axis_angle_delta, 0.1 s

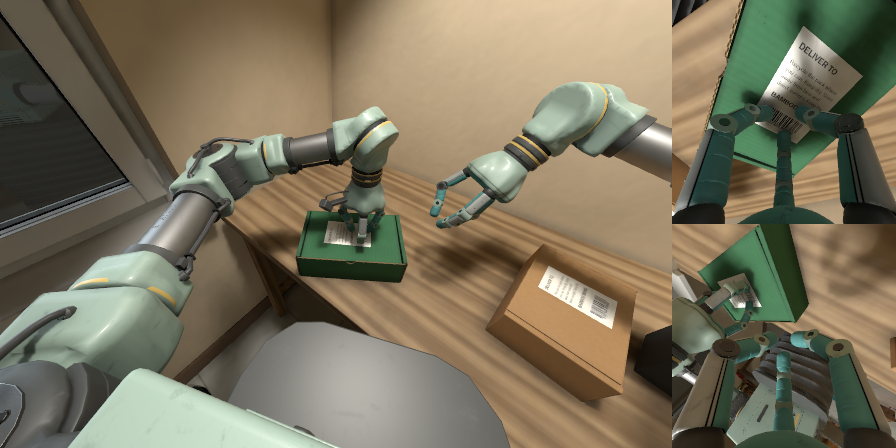R 484 -90 185, -23 53 -82, -64 -72 -29, 19, tips 0 -17 146, 16 9 146, -15 9 147. L 490 75 94, 0 0 -100, 30 95 0, 30, tips 0 23 146, 20 -11 147, -20 -11 146. Base. Camera 104 22 496, 68 20 -70, 29 -96 0

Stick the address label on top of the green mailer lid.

right position: 0.0 0.1 0.1; gripper: 2.0; thumb: 0.0 0.0 0.0; index: 0.0 -0.1 0.0; middle: 0.0 -0.1 0.0
left position: 0.0 0.1 -0.3; rotation: -0.11 0.99 -0.01 0.3; gripper: 3.0; thumb: 0.0 0.0 0.0; index: 0.0 0.0 0.0; middle: 0.0 0.0 0.1
base: 0.0 0.0 0.0
